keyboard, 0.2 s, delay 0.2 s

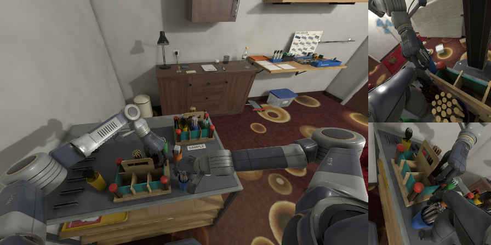R 0 550 255, -6 100 -7, -75 0 66, 62, tips 15 8 124, 24 85 126, 6 85 125, -10 40 66, -22 39 59. L -131 530 330, -6 99 -15, -93 0 36, 42, tips 15 -18 124, 24 -74 125, 6 -74 125, -10 -42 56, -22 -42 51. Base. Camera 647, 0 67 74, 100 0 0

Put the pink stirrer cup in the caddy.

L> x15
